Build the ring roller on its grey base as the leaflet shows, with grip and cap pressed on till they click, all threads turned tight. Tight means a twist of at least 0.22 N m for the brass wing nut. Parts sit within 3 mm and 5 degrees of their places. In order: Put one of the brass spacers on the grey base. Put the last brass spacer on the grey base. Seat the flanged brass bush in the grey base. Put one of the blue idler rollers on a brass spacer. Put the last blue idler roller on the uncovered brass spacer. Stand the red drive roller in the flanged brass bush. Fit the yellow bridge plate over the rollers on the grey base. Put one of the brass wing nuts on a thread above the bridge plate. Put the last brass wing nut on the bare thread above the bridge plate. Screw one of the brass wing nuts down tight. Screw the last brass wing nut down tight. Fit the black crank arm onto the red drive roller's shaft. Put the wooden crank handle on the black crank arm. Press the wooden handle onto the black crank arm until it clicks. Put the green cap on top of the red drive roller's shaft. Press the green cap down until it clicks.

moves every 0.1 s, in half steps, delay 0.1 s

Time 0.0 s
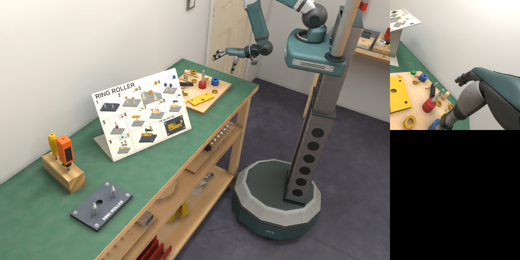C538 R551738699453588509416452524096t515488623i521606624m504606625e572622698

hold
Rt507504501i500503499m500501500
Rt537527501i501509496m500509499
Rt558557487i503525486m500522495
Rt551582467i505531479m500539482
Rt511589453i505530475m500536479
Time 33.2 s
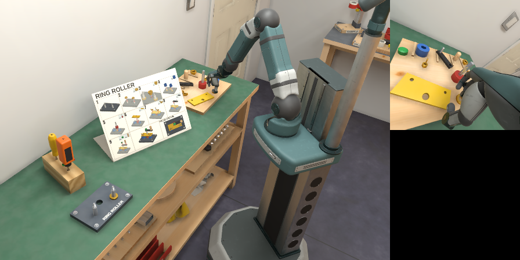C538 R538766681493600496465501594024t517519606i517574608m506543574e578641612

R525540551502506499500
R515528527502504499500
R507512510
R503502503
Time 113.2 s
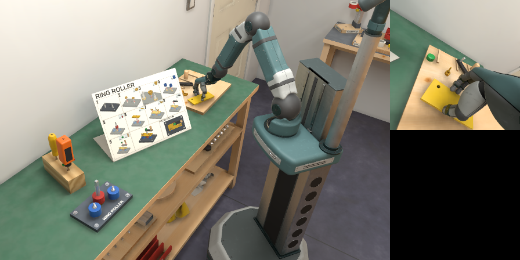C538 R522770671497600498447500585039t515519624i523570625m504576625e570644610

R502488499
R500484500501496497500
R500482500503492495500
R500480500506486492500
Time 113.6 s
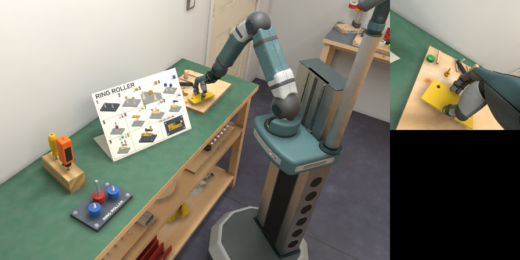C538 R522768671498600499445500584039t515519624i523570625m504576625e570643609

R499478498507482489500
R499476498506480487500
R497474499505476484500
R497472499507472481500
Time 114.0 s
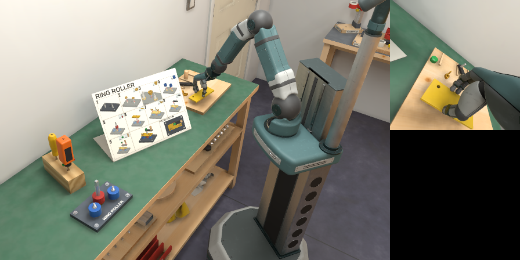C538 R522764671506600504434501575039t515519624i523570625m504576625e571640607

R499470498506470479500
R501466497505464475500
R501464497504460472500
R503460497500454468500
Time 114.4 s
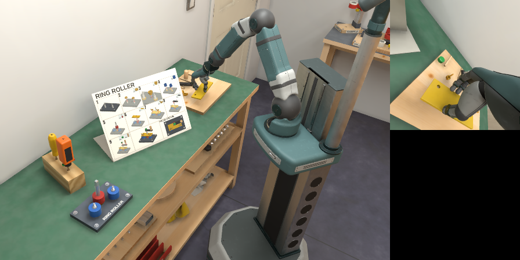C538 R523757670521597511418511557039t515519624i523570625m504576625e573638604

R507460496497448465500
R511460494492442461500
R515460493487438460500
R521462493480434458500
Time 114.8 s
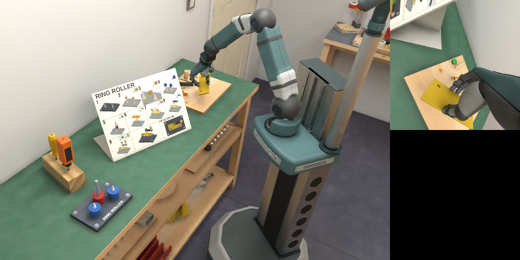C538 R525749670541589521409537519039t516520624i523571625m505576625e573636601

R527464491475430460500
R530468490469426462500
R534470487462426466500
R537474486457428472500
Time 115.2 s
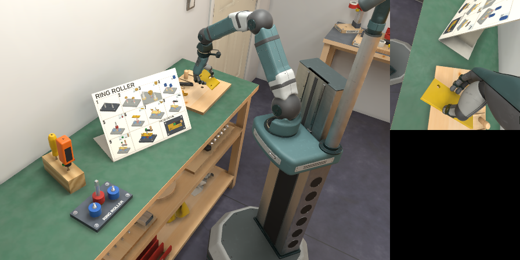C538 R531741668552580530429560464039t515520624i523571625m504576625e571639604

R538476488453430477500
R537480486453432485500
R535484485453438492500
R535486485455444498500
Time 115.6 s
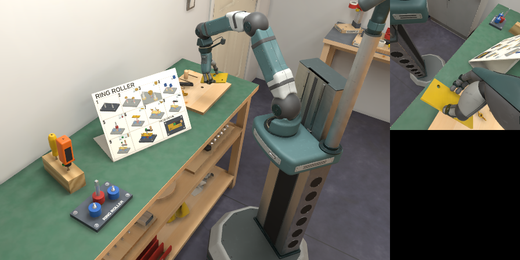C538 R540737665547583529469547417039t515520624i523571625m504576625e568644609

R533488485459450503500
R531490486463456508500
R527492487468460510500
R524492488475466512500
